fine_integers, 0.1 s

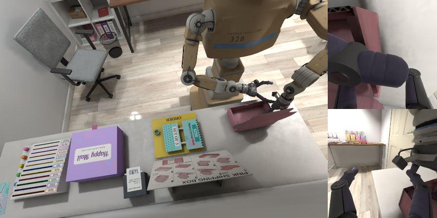R 354 120 887, 30 95 -9, 95 -30 0, 116, tips 0 -66 146, 0 66 147. L 484 90 817, 23 -13 -96, -1 99 -14, 6, tips 0 4 128, 0 -18 133. Base. Camera 789 -487 1767, -45 -5 -89, 13 98 -12
35374,12000,88727,-15034,-11046,-13807,11608,0,-6643,14640,0,6625,14693,48442,9017,81654,-412,29041,-1994,572,0,408,12800,0,-1824,13254,0,0,0

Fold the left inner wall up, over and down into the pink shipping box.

35455,12126,88697,-15034,-11050,-13807,11629,0,-6718,14587,0,6627,14726,48403,9107,81611,-414,29046,-2007,0,0,123,12620,0,-1256,12953,3,15,1
